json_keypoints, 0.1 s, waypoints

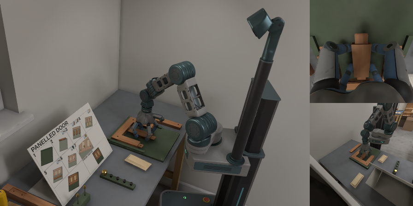R 403 -89 831, 0 2 -100, 91 42 1, 71, tips 0 -45 157, 45 0 157, 0 46 157, -45 0 157. Base. Camera 373 1263 1850, -1 -86 -51, -99 -5 10
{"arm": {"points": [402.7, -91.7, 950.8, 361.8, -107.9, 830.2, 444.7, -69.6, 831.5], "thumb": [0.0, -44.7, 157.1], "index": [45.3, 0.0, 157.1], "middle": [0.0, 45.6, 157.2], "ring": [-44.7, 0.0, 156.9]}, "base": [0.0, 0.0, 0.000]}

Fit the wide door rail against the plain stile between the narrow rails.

{"arm": {"points": [428.6, -101.7, 950.0, 395.0, -114.1, 829.2, 465.3, -82.5, 831.0], "thumb": [0.0, -37.9, 155.9], "index": [33.7, 1.0, 154.9], "middle": [2.0, 33.8, 154.2], "ring": [-34.5, 1.0, 154.8]}, "base": [0.3, 0.0, 0.000]}
